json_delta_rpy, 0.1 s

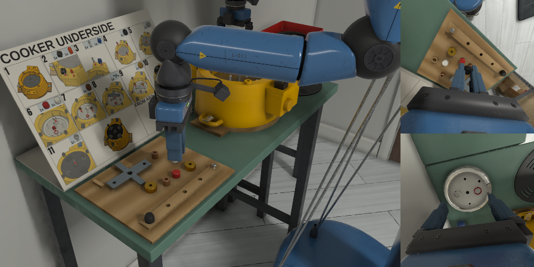R 549 -335 74, 0 0 -100, -98 21 0, 94. L 411 305 78, 0 1 -100, -28 96 1, 16. Base. Camera 88 840 520, 38 -75 -54, -89 -45 0

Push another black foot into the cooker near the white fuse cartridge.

{"left": {"position": {"x": 6.0, "y": -21.4, "z": 7.1}, "rotation": {"roll": -0.1, "pitch": -0.1, "yaw": -2.9}, "grip": 0.00}}
